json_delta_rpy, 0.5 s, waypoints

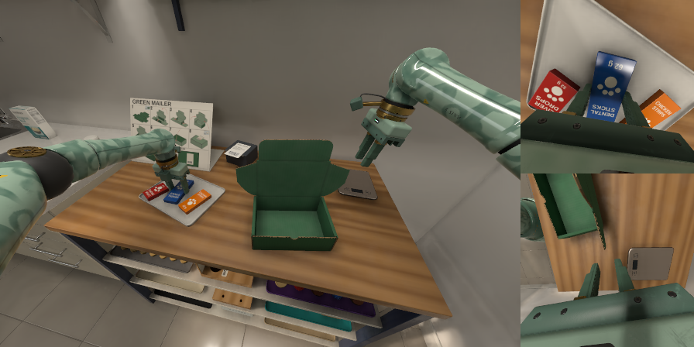R 602 -195 230, -2 15 -99, 99 15 0, 27. L 581 424 21, -1 0 -100, -5 -100 0, 54. Base. Head 11 39. Camera 151 16 504, 76 14 -63, 18 -98 0

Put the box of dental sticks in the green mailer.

{"right": {"position": {"x": -0.2, "y": -0.1, "z": 0.1}}, "left": {"position": {"x": -22.2, "y": -44.8, "z": 50.0}, "grip": 0.38}, "base": {"forward": -0.3, "left": 0.5, "turn_left": 0.0}, "head": {"pan": -0.2, "tilt": 0.0}}
